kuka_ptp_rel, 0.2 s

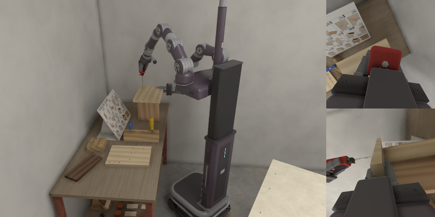R joints -6 82 47 41 -37 -83 95, 560 0 1031, 73 68 0, 1 -1 -100, 22. L joints -10 45 3 85 -15 23 30, 627 112 1223, 42 3 -91, 12 -99 2, 46. Torso joints 976. Base. Camera -1075 1332 1908, 68 -58 -45, -65 -76 0

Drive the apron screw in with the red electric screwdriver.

R: GRIP(12.0)
L: PTP_REL {A1 -0.07, A2 0.35, A3 -0.12, A4 -0.47, A5 0.07, A6 0.24, A7 -0.02}
L: GRIP(35.8)
